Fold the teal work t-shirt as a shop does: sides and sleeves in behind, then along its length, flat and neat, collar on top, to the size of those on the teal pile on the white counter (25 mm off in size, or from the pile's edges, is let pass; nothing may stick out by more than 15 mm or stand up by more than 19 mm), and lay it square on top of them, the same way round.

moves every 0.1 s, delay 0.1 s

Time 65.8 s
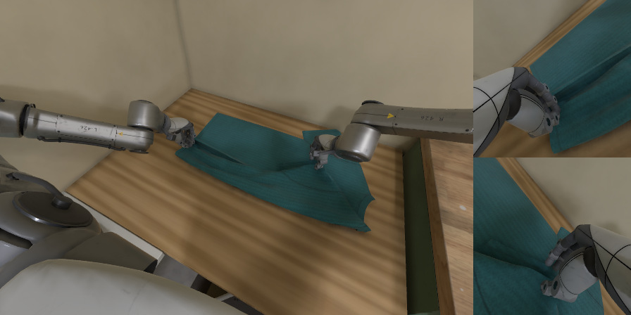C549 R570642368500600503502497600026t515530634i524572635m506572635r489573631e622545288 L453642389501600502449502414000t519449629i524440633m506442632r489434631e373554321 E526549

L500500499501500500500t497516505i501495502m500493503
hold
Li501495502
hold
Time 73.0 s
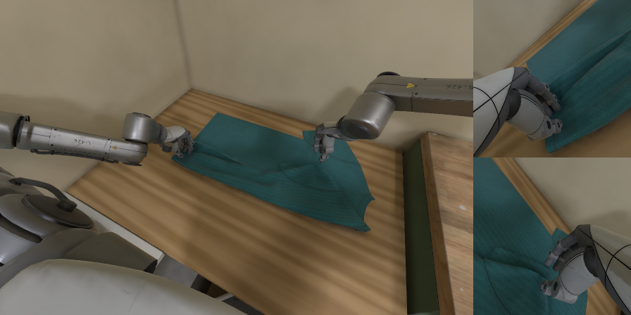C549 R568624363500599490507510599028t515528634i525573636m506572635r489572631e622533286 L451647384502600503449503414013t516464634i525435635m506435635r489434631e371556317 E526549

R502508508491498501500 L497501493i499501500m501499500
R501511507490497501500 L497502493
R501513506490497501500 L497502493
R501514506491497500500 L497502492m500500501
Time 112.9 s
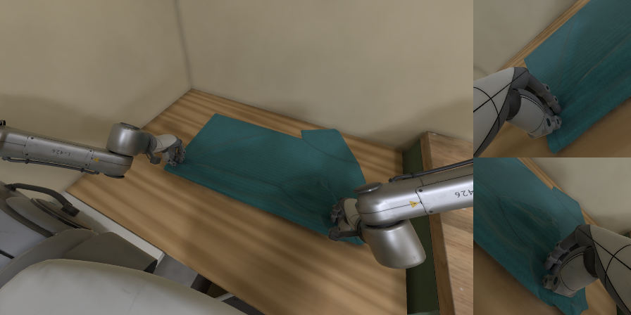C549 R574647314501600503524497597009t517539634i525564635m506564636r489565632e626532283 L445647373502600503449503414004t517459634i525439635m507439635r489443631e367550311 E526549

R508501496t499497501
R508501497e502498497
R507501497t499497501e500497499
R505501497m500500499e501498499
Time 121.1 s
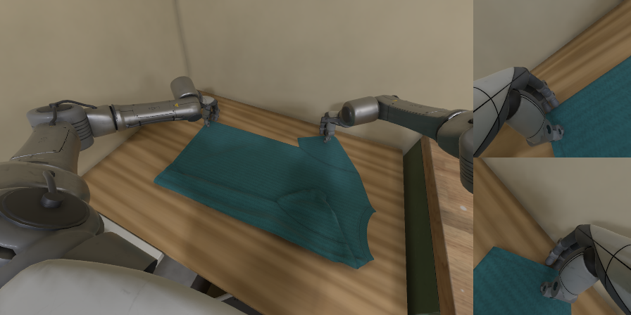C550 R590645405501600502511498599031t515527634i525574635m506574635r489575632e602560300 L473645429501600502457502410032t515473634i525426635m507426635r489425631e400580341 E526549

hold
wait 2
R500498497 L501498499
L501497498
hold
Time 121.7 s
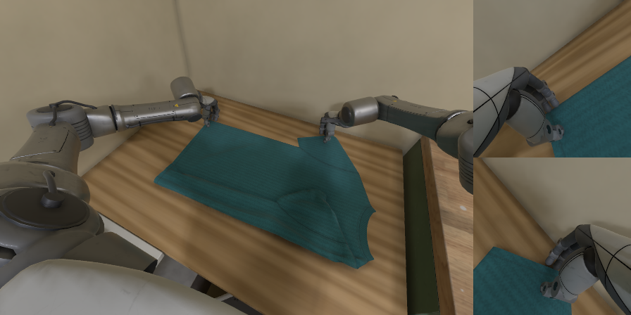C550 R590644405501600503511497599031t515527634i525574635m506574635r489575632e603560300 L473644429501600502457503410032t515473634i525426635m507426635r489425631e400580341 E526549

R500498497
hold
hold
R500501498 L500501499
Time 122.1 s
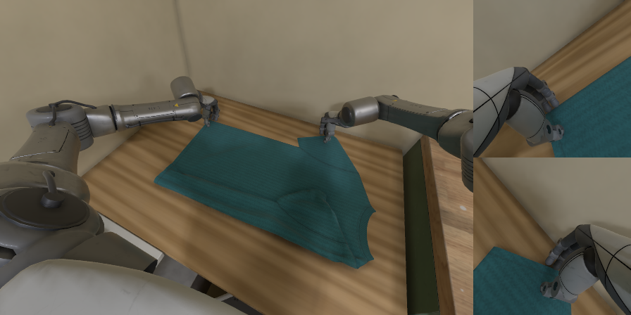C549 R590644405501600503511497599031t515527634i525574635m506574635r489575632e603560300 L473644429501600502457503410032t515473634i525426635m507426635r489425631e400580341 E526549

R500503497 L501503500
R499504497 L501505500
R499504497 L501505500
R500504497 L501504499
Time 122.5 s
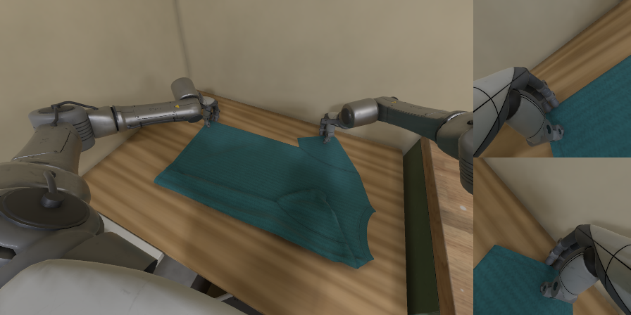C549 R590646405501600503511497599031t515527634i525574635m506574635r489575632e602561300 L473646429501600502457503410032t515473634i525426635m507426635r489425631e400582341 E526549

R500503497 L501503499
Lt500499500
Rt500499500 L501502499
hold
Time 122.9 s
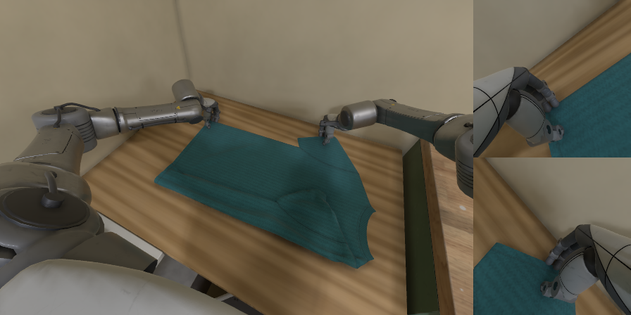C549 R590647405501600503512497599030t515528634i525574635m506574635r489575632e602562301 L473647430501600503457503410032t515474634i525426635m507426635r489425631e401582342 E526549

Rt500498500
Rt500501500i500498500m500498500r500498500 Lt500498500i500501500m500502500r500501500
R499501497t500507499i500496499m500498499r500494500 L500502498t500496500i499501500m500501500r500504500
R499501496t501515497i499492498m500496499r500494500 L500502497t501488498i499505499m500503499r500505500
Rt502521494i499489497m500494498r500495500 L499502497t502480495i499510498m499505498r500505500
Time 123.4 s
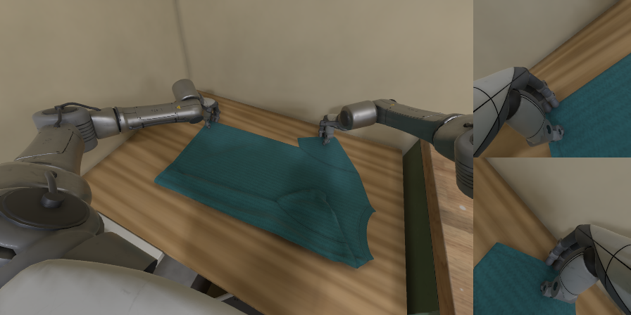C549 R590647405501600503512497599027t515529634i525572635m506573635r489573632e602562301 L473647430501600502457502410031t515473634i525426635m507427635r489427631e401582342 E526549

R500501497t501517495i499491498r500497500 L499502497t502479494i499511497m499506498
R500500496t500511496i500494498m500495499r500497500 L499501497t501486495i499508498m500506499r500503500
R500498495t499505498i500496499m500496500r500497500 L499500496t499492498i500505499m500504500r500503500
R500498495t499505498i500495499r500497500 L499499496t499496499i500504499m500503500r500503500
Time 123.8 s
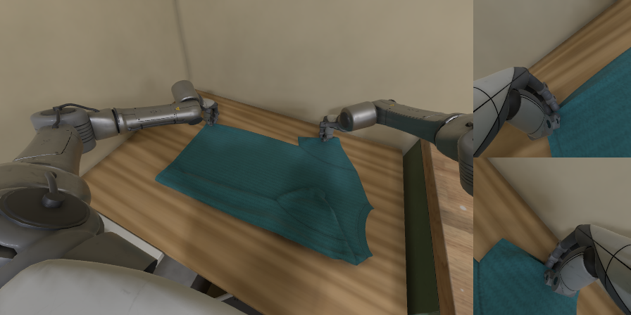C549 R590648404501600503511497599001t518547629i524563633m506566633r489567632e603560300 L473648428501600503457503410002t518453629i524437633m506434633r489433631e400582340 E526549

R500499495t499506498m500497500r500497500 L500499496t499495499i500505499m500503500r500503500
Rt499507498i499494499r500497500 L500499496t499494498i499506499m500503500r500503500
R500499496t499507498m500497500 L499499497t499494498m500503500r500503500
R499499495t500508497i499493498m500497499r500498500 L499500497t499493497i499507498m500503499
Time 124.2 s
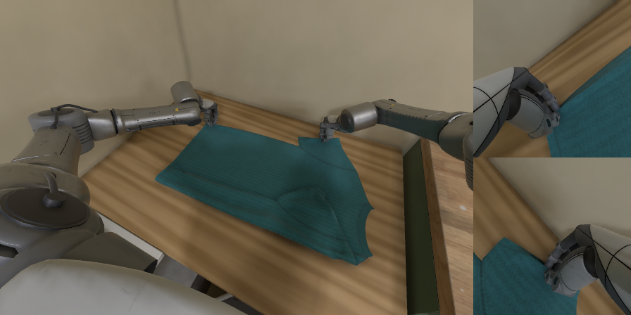C549 R589648403501600503511497599000t518547630i524562634m507564634r489563632e604559300 L472647427501600503457503410000t518452630i524437634m506437633r489437631e399582340 E526549

Rt500509497i499492498m500496499r500498500 L499500497t500492497i499508498m500503499r500502500
R500499496t500509497r500498500 L499500497t500492497
R500499496t500509496i499492497 L499500497t500491497m500502500r500502500
Rt500510496i499491497m500496499r500498500 Lt500490497i499508497m500502500
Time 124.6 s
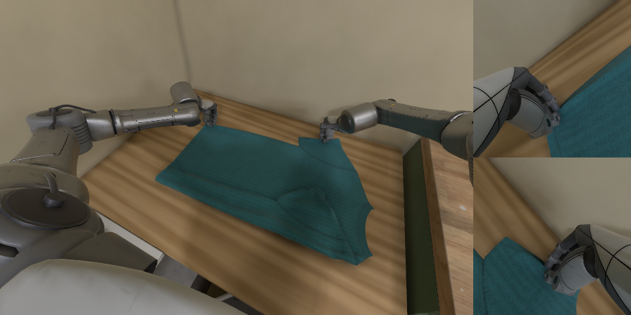C549 R589647402501600503511497599000t518547631i524562634m507563634r489561632e604559300 L472647427501600503457503410000t518453630i524438634m506439633r489439631e399582340 E526549

Rt500511496 L500500498t500490496r500502500
Rt500511496 Lt500490496i499510497m500503499
Rt500511496i499490497m499496499 Lt500490496
Rt500511496m499495499r500499500 Lt500490496
Rt500512495 Lt500489496r500501500
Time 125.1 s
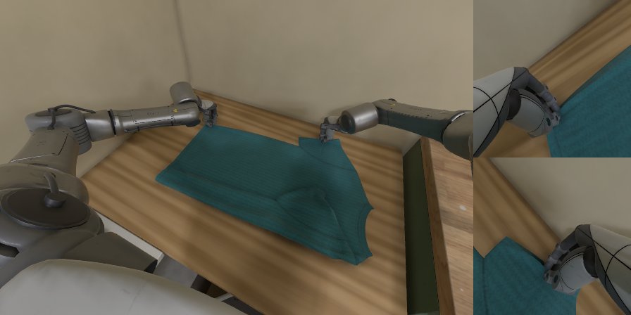C549 R589647402501600503511497599000t518547631i524562635m506562634r489559632e605558300 L472647427501600503457503410000t518453631i524438635m506440633r489441631e398582339 E526549

Rt501512495m500495498r500499500 Lt500489496m500503500
Rt501513495i498489496r500499500 Lt500489495m500503499
R500499498t501513495 Lt500489495i499511496r500501500
R499493497501501500500t501513495 L500498498501500499500t500488495
R499487497502502499500t501513495m500495498r500499500 L500495498503500499500t500488495m500503499
R499482496503503498500t501513495 L499492497504500499500t500488495
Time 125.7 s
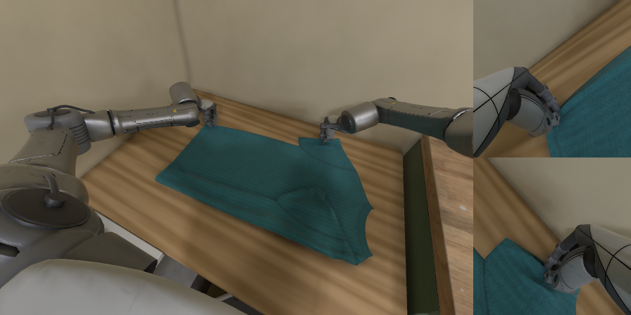C549 R589646401501600504512496599000t518547632i524562635m506561635r489558632e605557299 L472647426502600504457504410000t518452631i524438635m507441634r489442631e398582339 E526549

R499480494503503498500t501513495 L499490497504500498500t500489495
R498479493503503498500t501513495m500495498 L499490496504500498500t500488495
R496479492503503499500t501513495e491470503 L500491495504500498500t500488495
R495478489503504499500t501513495e489467503 L499491495504500498500t500488495
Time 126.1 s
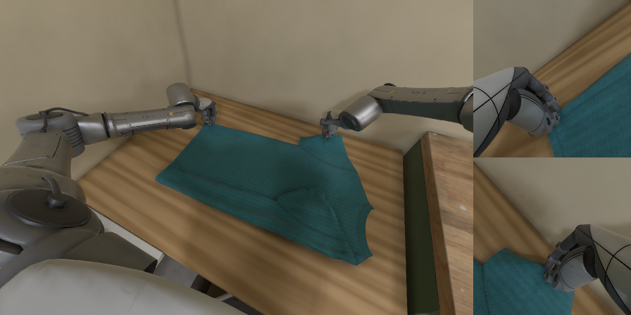C549 R588637400504600509517490598000t518548632i524562635m507561635r489557632e603541300 L471643425505599510458511410000t518452631i524438635m507441634r489443631e394583336 E526549

R495478487503504498500t501513494i499488495r500499500e490469501 L498490495504500498500t500488495
R494478485503504498500t501513494e494473498 L497490494504500498500t500488495
R493479483503505499500t501513494e499477495 L498490493505500498500t500488495
R492478480504505499500t501513495i498488496m500494498e501478494 L497491492505500498500t500488495
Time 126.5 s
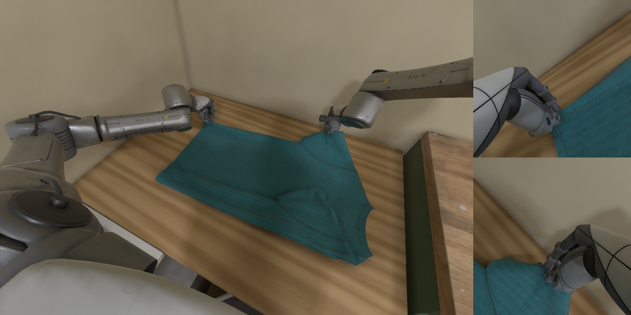C549 R586628394506599514523485596000t518548632i525561635m507561635r489556632e601526299 L471639424508598517458518411000t518452631i524438635m507441634r489443631e391583333 E526549

R492480480504504499500t501513495 L497491492505500498500t500488495e492500493
R494487486t501514495 L498494494t500489495
R499496494500501499500t501515494 Lt500489495
Rt501515494i497488495m499494497r500499500 Lt500489495
